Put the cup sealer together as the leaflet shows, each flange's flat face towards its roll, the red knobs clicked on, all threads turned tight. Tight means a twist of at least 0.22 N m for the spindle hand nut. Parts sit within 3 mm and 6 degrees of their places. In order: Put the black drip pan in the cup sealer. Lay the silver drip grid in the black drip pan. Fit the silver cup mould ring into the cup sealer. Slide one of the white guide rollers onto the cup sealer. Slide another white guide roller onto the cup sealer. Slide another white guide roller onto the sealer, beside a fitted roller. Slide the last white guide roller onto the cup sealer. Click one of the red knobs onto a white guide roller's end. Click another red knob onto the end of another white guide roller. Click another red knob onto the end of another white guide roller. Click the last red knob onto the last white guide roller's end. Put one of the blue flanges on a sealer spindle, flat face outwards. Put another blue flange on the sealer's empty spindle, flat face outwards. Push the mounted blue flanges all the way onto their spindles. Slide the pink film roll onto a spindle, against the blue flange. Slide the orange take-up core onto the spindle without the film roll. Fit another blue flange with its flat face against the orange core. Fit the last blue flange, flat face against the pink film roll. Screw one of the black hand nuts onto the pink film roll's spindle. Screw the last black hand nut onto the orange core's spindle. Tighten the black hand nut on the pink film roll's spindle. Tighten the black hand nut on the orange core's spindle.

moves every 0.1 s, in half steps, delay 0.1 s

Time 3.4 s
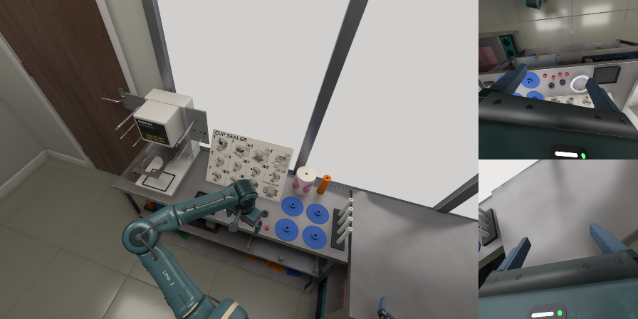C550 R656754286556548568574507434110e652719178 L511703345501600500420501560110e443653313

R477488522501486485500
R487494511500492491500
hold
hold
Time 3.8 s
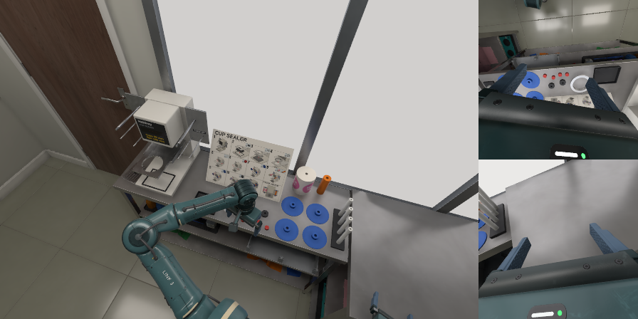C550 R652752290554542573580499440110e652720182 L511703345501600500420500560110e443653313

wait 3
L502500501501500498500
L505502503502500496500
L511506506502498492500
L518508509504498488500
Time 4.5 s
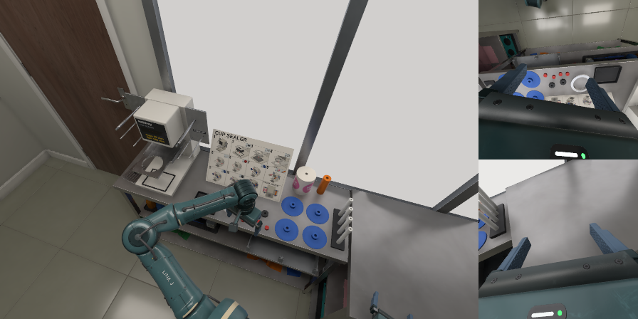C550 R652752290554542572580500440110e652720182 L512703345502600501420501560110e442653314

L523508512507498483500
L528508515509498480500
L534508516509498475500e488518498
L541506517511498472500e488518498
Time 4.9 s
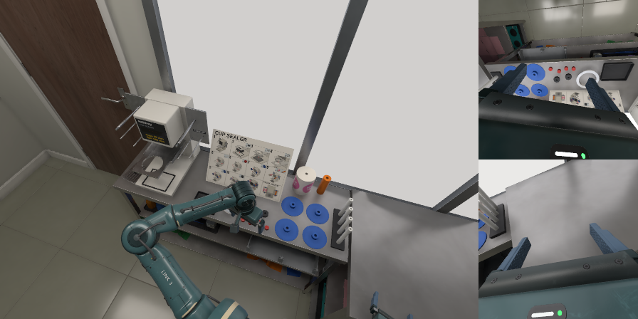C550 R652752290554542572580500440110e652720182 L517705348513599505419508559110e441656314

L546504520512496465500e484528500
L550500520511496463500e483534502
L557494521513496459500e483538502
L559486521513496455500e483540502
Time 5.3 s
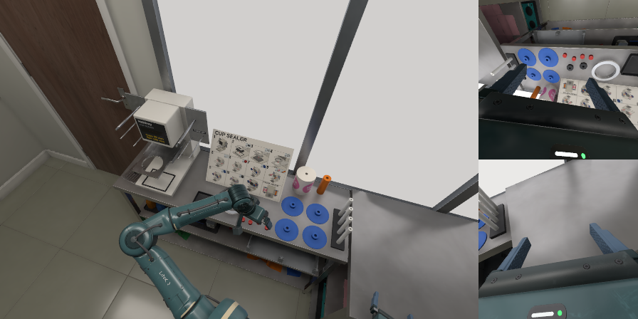C550 R652752290554542572580500440110e652720182 L526705352536592513422522558110e438662314

L561476517513498450500e481544501
L563466514515498447500e482546499
L562456511514498444500e484552500
L560444507514500440500e486558501
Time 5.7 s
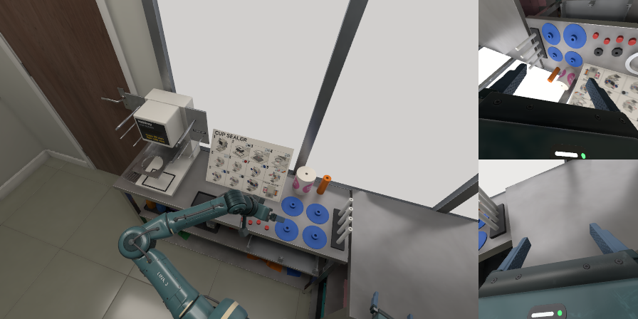C550 R652752290554542572580500440110e652720182 L539701355565573523432543559110e434670314

L553436508519502440500e487560502
L538434518537506445500e493556501
L521442532563506459500
L508452536584506470500
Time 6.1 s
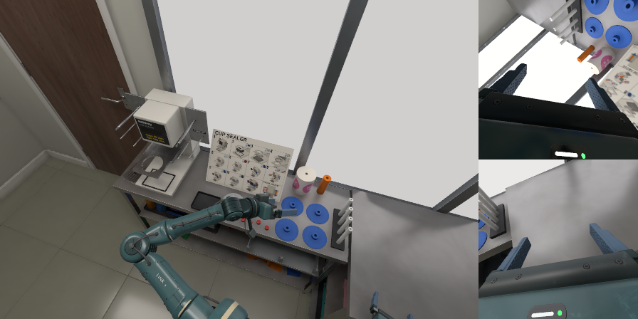C550 R652752290554542572580500440110e652720182 L550688358589535530455556569110e432681315

L503460524593506480500
L501466510593504487500
L501476498597502493500
L501494494598498503500
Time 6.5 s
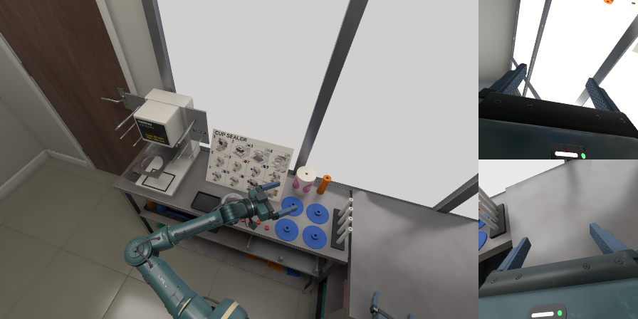C550 R652752290554542572580500440110e652721182 L551678363593493535465500594110e431694314

L502512492603496512500
L505524487601494518500
L510532478601496518500
L513540468601498518500
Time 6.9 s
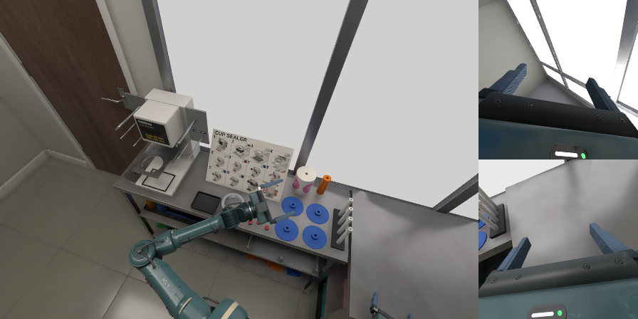C550 R652752290554542572580500440110e652721182 L551680361594479528465441573110e432701314

L515548460601500520500
L516558454597504518500
L518564450595508517500
L517570448591510517500e510528499
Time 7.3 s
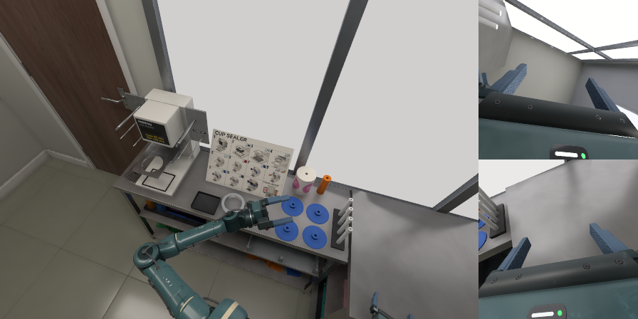C550 R652752290554542572580500440110e652721182 L554690353597477511476404512110e434707314

L516574445587512515500
R500500500 L512580443584514513500
L509584446579518513500
L505584448575520513500
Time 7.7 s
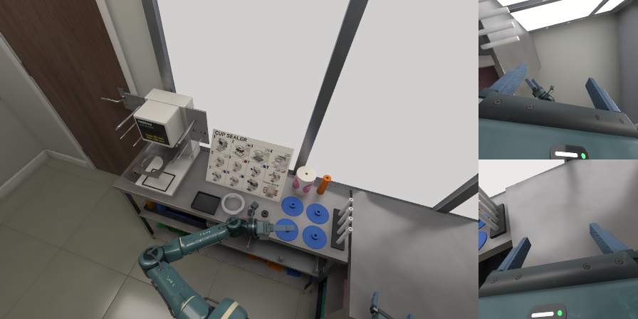C550 R652752290554542572580500440110e652720182 L558706341599487490484414452110e436713314

L504582450569522510500
L501582453568524509500
L498580458562524508500
L495574463555522507500
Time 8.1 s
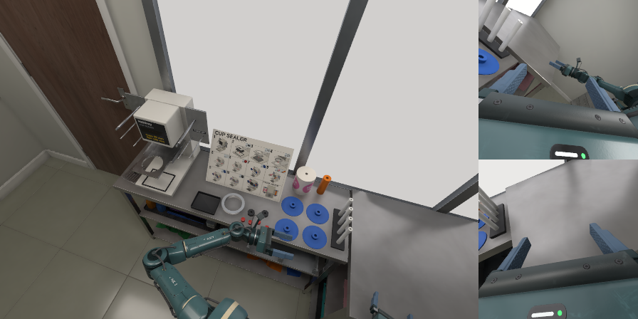C550 R652752290554542572580500440110e652720182 L558724331596505472479448417110e438717314

L494570465549522506500
L491562470542522507500
L491556475536520506500
L491548479531518505500e505514498
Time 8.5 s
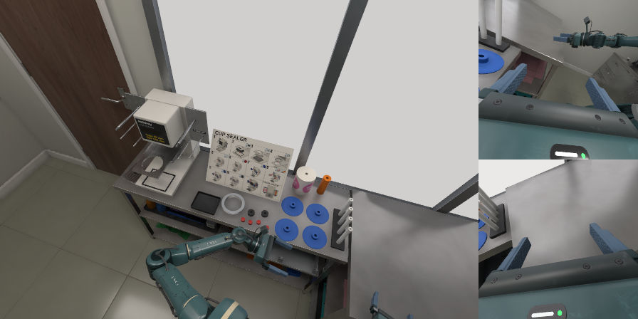C550 R652752290554542572580500440110e652720182 L557739323590521462466480408110e439719314

L492540485525516504500
L493532487520512501500
L496524491515508501500
L497516494510506503500
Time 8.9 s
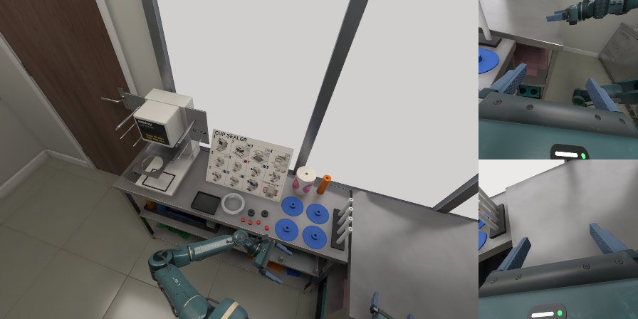C550 R652752290554542572580500440110e652720182 L555748320585531457456497410110e440722314

hold
L498502499
L500500500500500500500
hold
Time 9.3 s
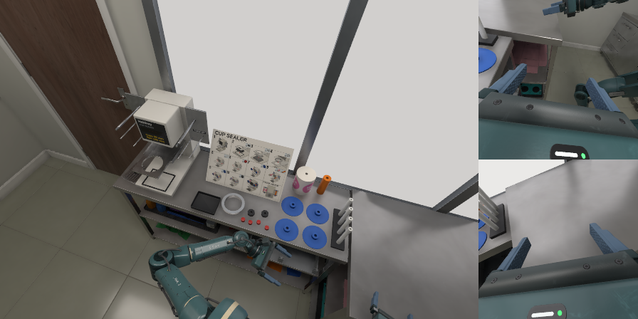C550 R652752290554542572580500440110e652720182 L555750319583534456453500412110e441722314

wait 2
B500502500
B500504501
B500506502
B500507502
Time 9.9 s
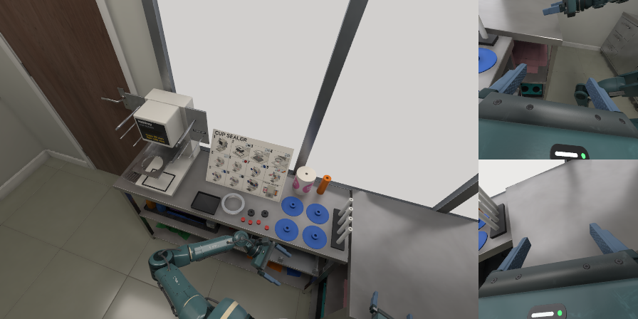C550 R652752290554542573580500440110e651720182 L554750319583534456453500412110e440722315

B499510502
B499512503
B499513504
B500515504
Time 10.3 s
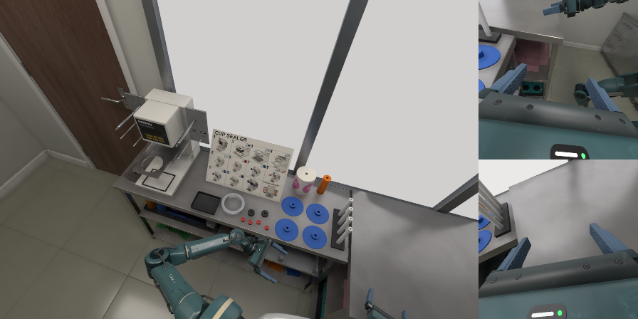C550 R648752293554542573581500441110e648720185 L550750322583534457454500411110e436722316

B500517504
B499519505
B499521506
B499522506
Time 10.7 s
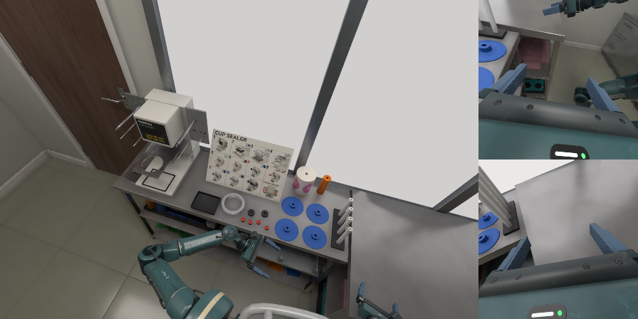C550 R641752299553542574581500442110e643720191 L543750326584534458455500411110e429722319

B499524506
B499526506
B499527507
B499528508
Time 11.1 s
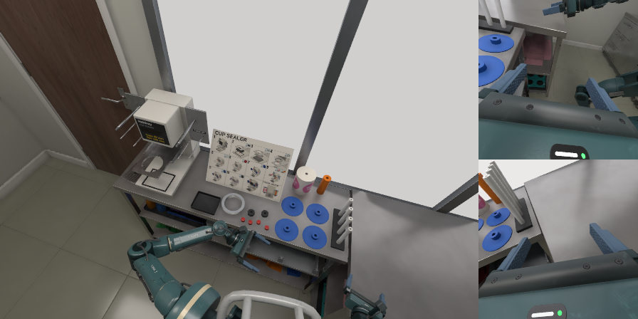C550 R631752307551542575582500443110e635720199 L533750332585534459457500410110e419722323

B499530508
B499531508
B498533508
B498534509
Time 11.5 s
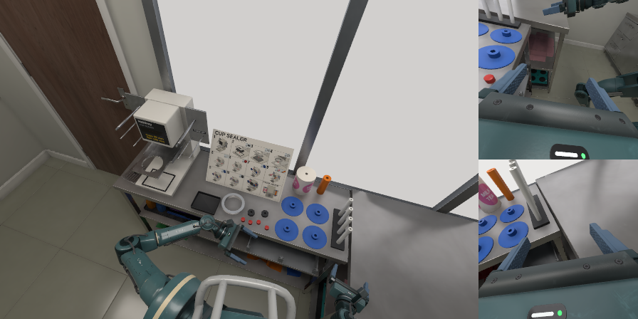C550 R619752316550542576584500445110e625720209 L520750339586534461459500409110e406722327

B499535509
B499536510
B498537510
B498538510
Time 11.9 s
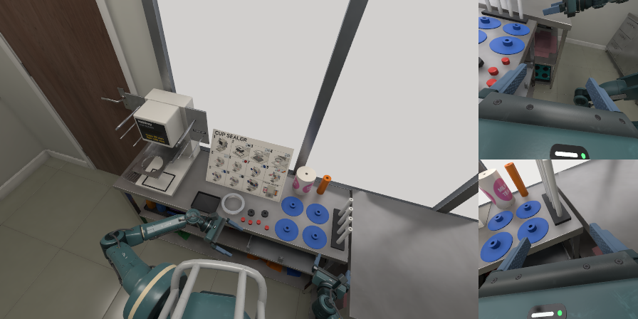C550 R602752329547542577585500448110e610720222 L502750348587534464462500408110e387722333

B498539510
B499540510
B498540510
B498541510
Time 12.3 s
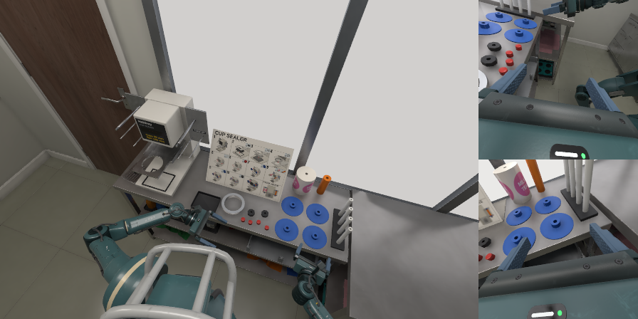C550 R587752338545542578587500450110e599720231 L487750356588534466464500407110e374722337

B498541511
B498541511
L500500500 B498541511
B498542511
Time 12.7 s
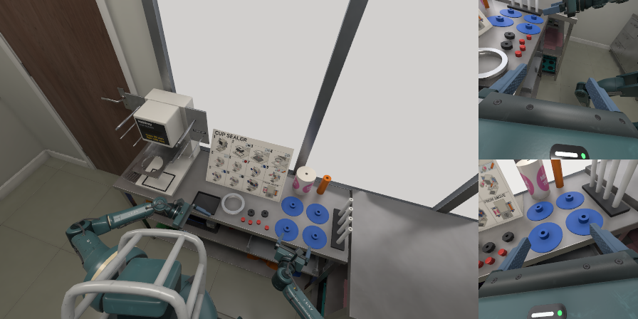C550 R566752351543542580588500453110e580720246 L465750365589534469467500405110e351722343

B499542511
B498542511
B498541511
B498541511
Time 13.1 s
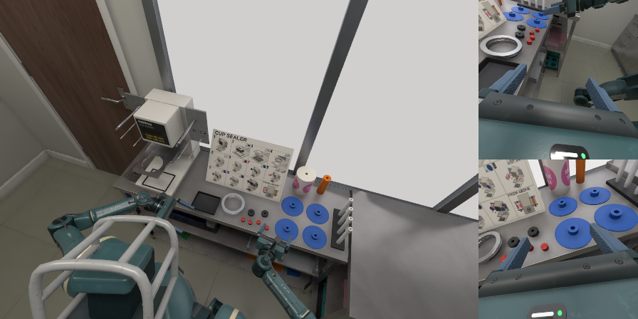C550 R547752363540542581590500456110e565720258 L446750373590534472471500404110e332722347

B499541510
B498541510
B498540510
B498539511
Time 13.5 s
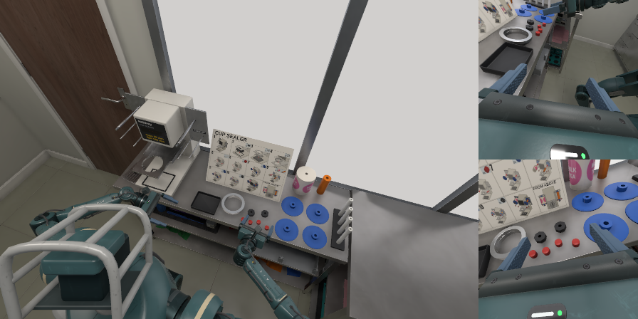C550 R530752372538542582591500459110e553720266 L429750379591534475473500404110e318722350

B499538510
B498537510
B498537510
B498536509
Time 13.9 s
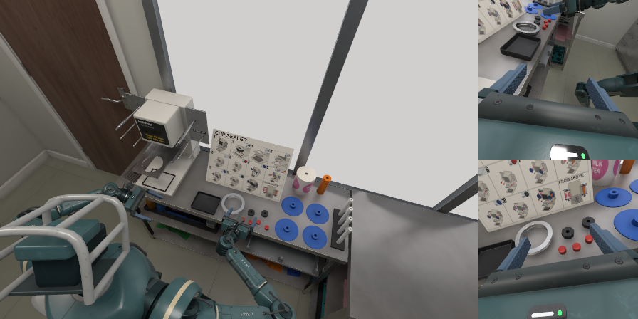C550 R512752381535542583592500461110e538720276 L411750385591534478476500403110e301722353

B499535509
B499534509
B499533509
B499532508
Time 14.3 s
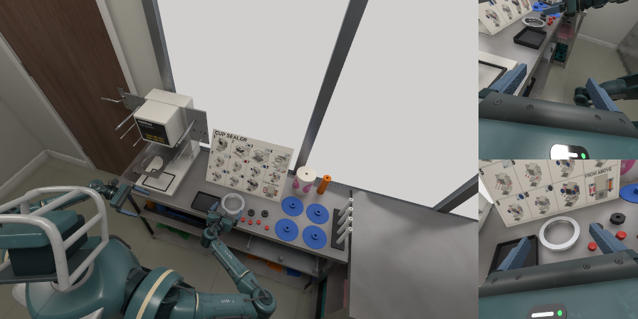C550 R495752389533542584593500464110e524720285 L393750390592534480479500402110e284722355

B499530507
B499528507
B498527507
B498526507
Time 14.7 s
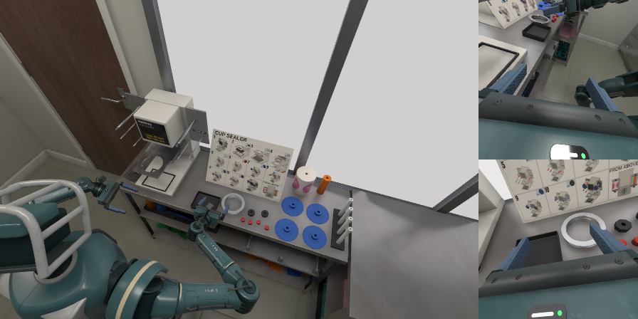C550 R480752395531542585594500466110e511720292 L379750394592534482481500402110e271722357

B499525507
B500523506
B499521505
B499519505
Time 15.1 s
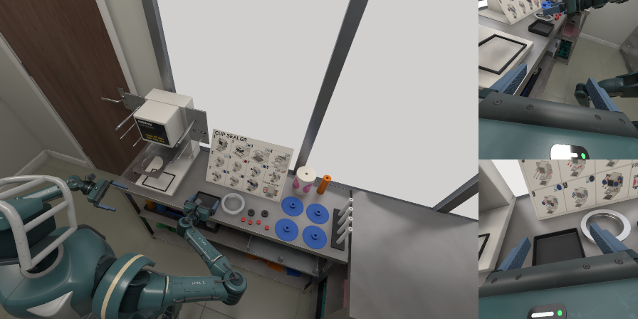C550 R468752400529542586595500468110e501720298 L366750397593534484483500401110e259722357

B499518505
B500516504
B500514504
B500512503
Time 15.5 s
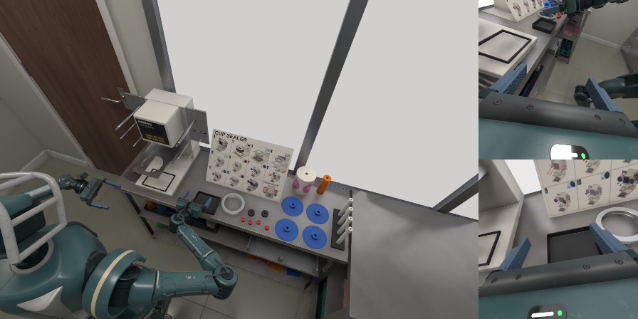C550 R459752404528542586595500469110e494720301 L358750400593534485484500401110e251722358

B499510503
B499508502
B500506502
B500504501
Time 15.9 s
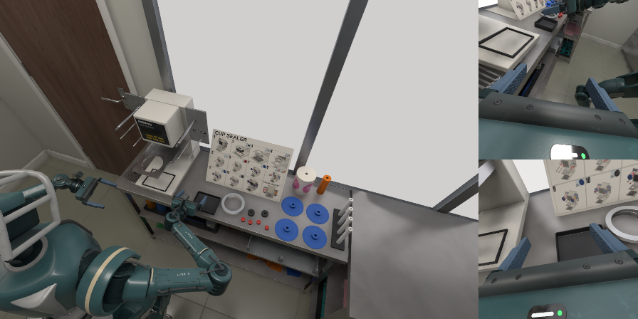C550 R454752406527542586595500470110e489720304 L352750401593534486485500401110e246722358

hold
hold
hold
hold
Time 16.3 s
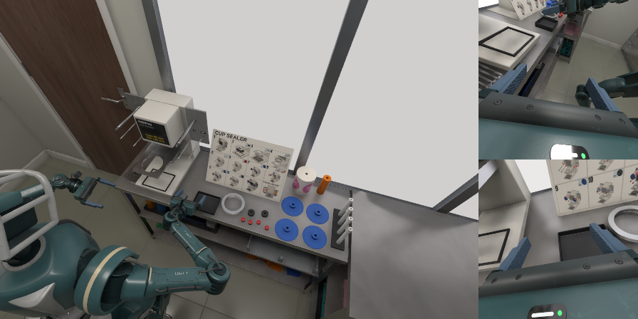C550 R453752406527542586595500470110e488720304 L351750401593534486485500401110e245722358

hold
R490520506500502500460 L502500508500500500460
R484536512501504503460 L505502521500500500460
R486530509501502503460 L510506540500500500460
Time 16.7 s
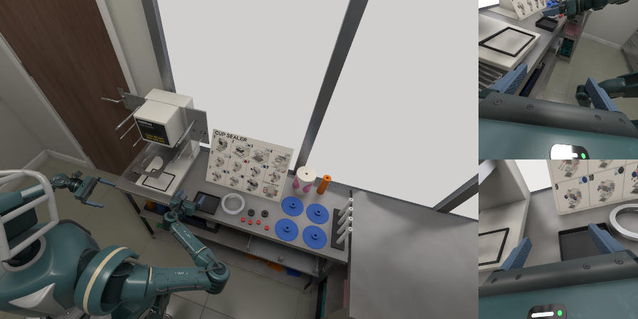C550 R452755407528542586595500469101e488722305 L352750402593534486485500401104e245722359

R495510502500500500460 L516508559500500500460
R498500499500500500460 L523508580500502500460
R500500500500500500460 L526510596500502500460
R500500500500500500460 L526512603499500502464
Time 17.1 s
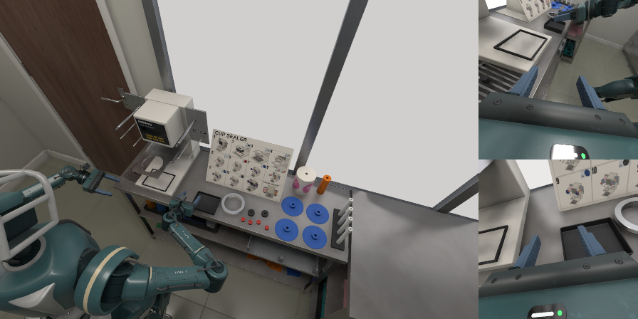C550 R450757408528542586595501469065e486724307 L355752416593534485484500401068e254729365

R500500500500500500461 L527512606499500502500
L527512606
L527512601
L523510585502500501500
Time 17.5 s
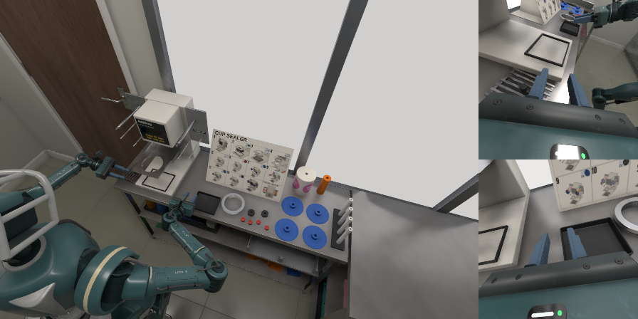C550 R450757408528542586595501469029e486725307 L361754438593534484484500401037e271734379

L517508566
L511506547
L506506526
L501502512
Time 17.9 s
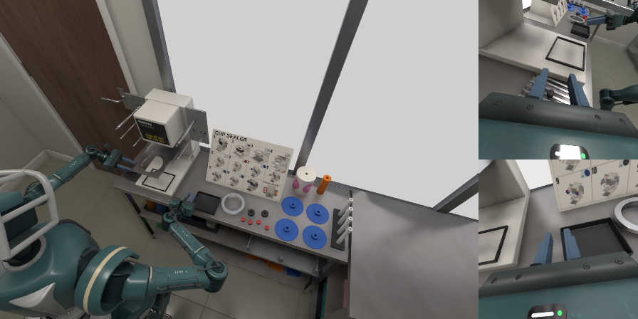C550 R450757408528542586595501469022e486725307 L364755451593534484483500401037e286731389

L500500504
hold
hold
R500510500 L500510500
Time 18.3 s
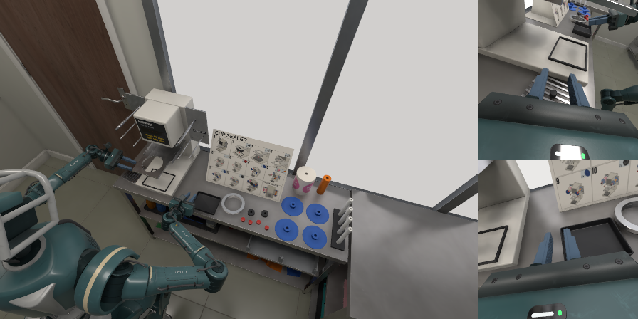C550 R450757408528542586595501469022e486725307 L365756452593534485484500401037e287730390

R500522500 L498524499
R499540502 L498542499
R501554503 L498554499
R502550501 L500548500
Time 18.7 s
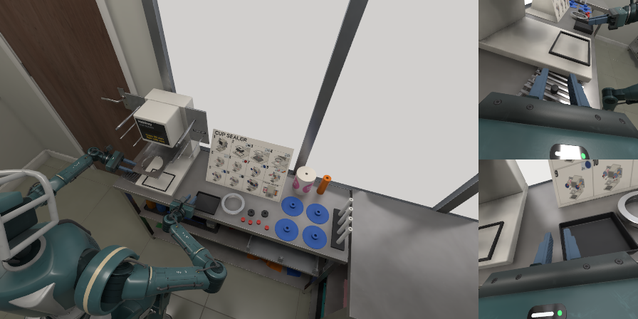C550 R450763408528542586595501469022e485726306 L364762452593534485484500401037e289732390

R500536500 L501534498
R500518500 L500516500
L500506500
L499504502499502502500
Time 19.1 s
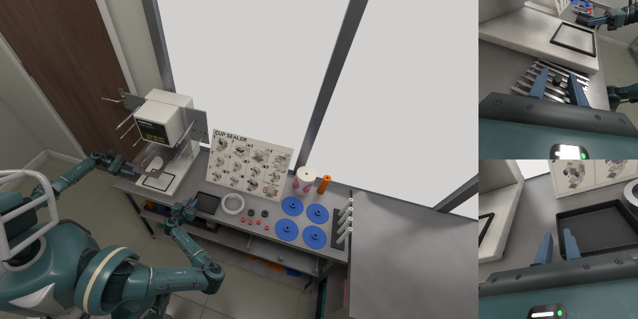C550 R451770408528542586595501469022e483730306 L364768452593534485484500401036e292733390

hold
hold
R500500500
R500500500500500500478 L498504499500500500464
hold
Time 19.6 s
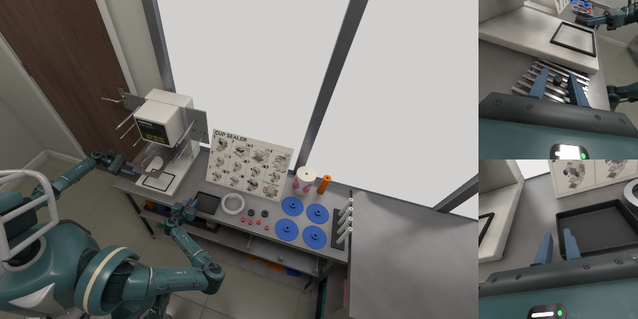C550 R451770408528542586595501469022e483730306 L364768452593534484483500401037e293733390

hold
hold
hold
hold
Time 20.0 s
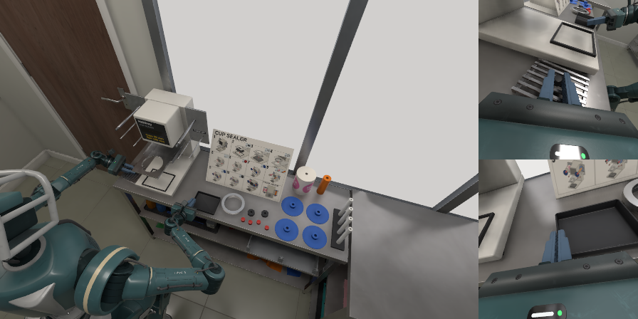C550 R451770408528542586595501469003e483730306 L364768452593533484483500401015e293733390

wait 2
R500484500 L501486498
R497466501 L498466499
R486446504 L486440504
R466442509 L469428511
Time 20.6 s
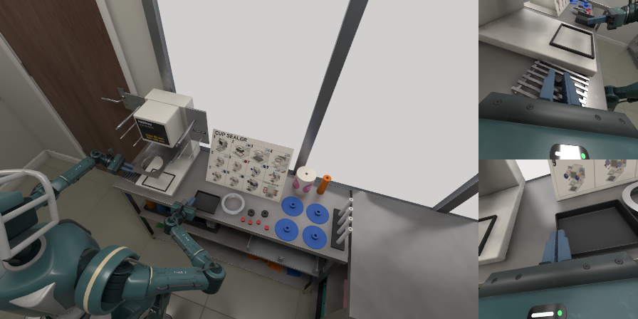C550 R450766408528543586595501469002e484728306 L364765452593534484483500401015e291732390

R433458519 L442430519
R407478525 L423442525
R394492527 L429460523
R394494529 L446470516500500500500
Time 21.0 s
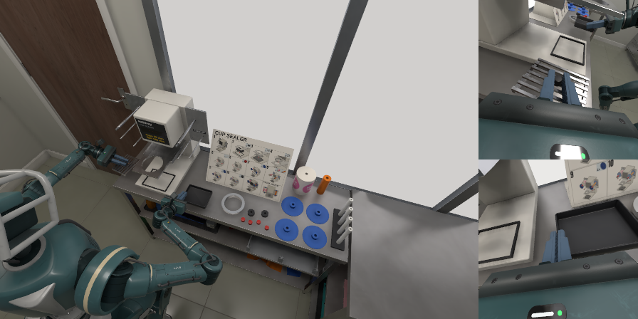C550 R438758411528543586595501469002e479732316 L353751455593534484483500401015e284726391

R391494530 L467482510
R391494530 L484492505
R392494528
R392494528 L500500500
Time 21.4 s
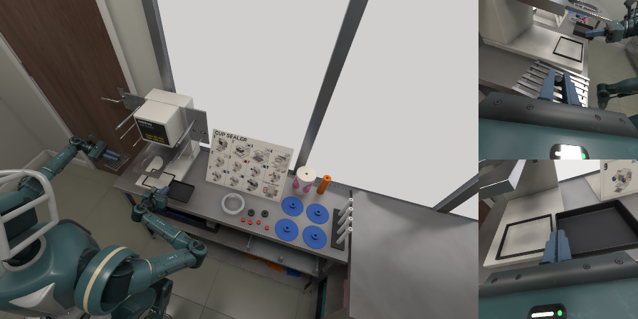C550 R415757418528542586595501468002e462741332 L345747457593534484483500401015e282723392

R394494527
R398494525498498499500
R413494522
R429496518
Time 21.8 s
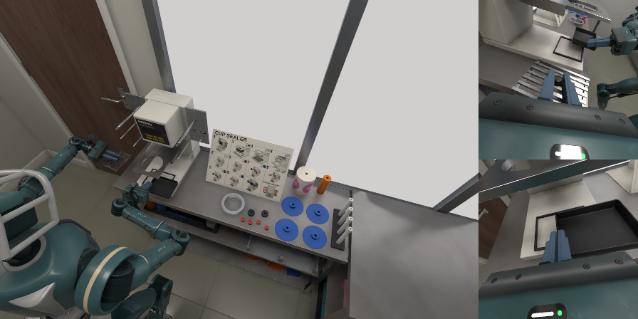C550 R392756424528543586595500469002e443743344 L345747457593534484483500401015e282723392

R452498513
R471498507
R487498502
hold
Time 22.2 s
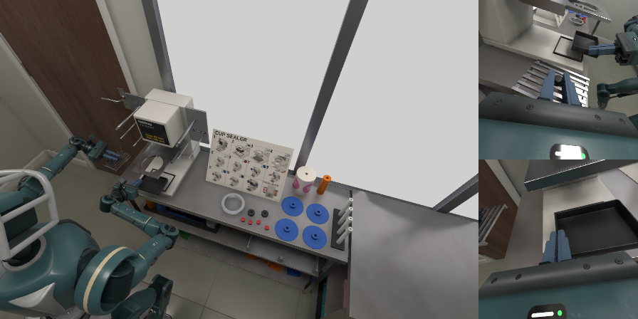C550 R381755427528543586595500469002e432743348 L345747457593534484483500401015e282723392

hold
R505504507498500499500
R508508518495500497500
R514512533491500495500
